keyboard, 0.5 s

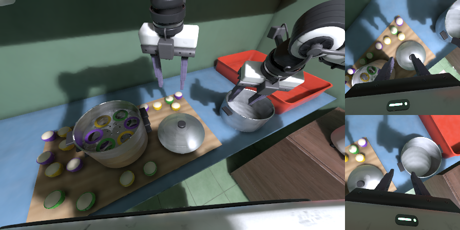R 258 293 324, 9 92 39, 98 0 -22, 62. L -4 233 335, 3 98 19, 98 0 -17, 62. Base. Head -4 50. Camera 490, 0 77 64, 100 0 0

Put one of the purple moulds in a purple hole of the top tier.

R> d21 f27 w46 i10 e2 l3 L> d17 f73 w87 i8 e11 l3
